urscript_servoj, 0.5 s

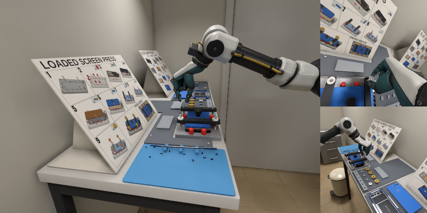R joints 56 15 64 -8 -82 28, 665 -423 76, 1 0 -100, 79 -62 1, 4, tips 16 32 124, 16 58 125, 7 45 63, -10 43 56, -22 42 51. Torso joints 273. Base. Camera 719 171 240, 5 -95 -31, -100 -4 -6
servoj([0.9773, 0.2644, 1.1114, -0.1323, -1.4262, 0.4911])
rq_move(243)
set_thumb([0.016, 0.032, 0.124])
set_index([0.016, 0.058, 0.125])
set_middle([0.007, 0.045, 0.063])
set_ring([-0.010, 0.043, 0.056])
set_little([-0.022, 0.042, 0.051])
set_torso([0.273])
set_base([0.000, 0.000, 0.0000])

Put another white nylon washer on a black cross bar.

servoj([0.9610, 0.2632, 1.0993, -0.1329, -1.3983, 0.4996])
rq_move(255)
set_thumb([0.016, 0.046, 0.120])
set_index([0.018, 0.046, 0.121])
set_ring([-0.010, 0.043, 0.055])
